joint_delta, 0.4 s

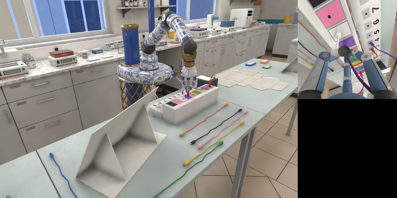R joints 6 47 -23 74 24 72 -158, 570 -143 162, -10 16 -98, -57 80 19, 3, tips 0 -13 147, 7 4 147, -6 4 147. Torso joints 583. Base. Camera 1217 -991 593, -69 58 -42, 66 75 -4

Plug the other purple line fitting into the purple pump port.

R490491495506494497507499t500502499i501499500m499500501 B500500500
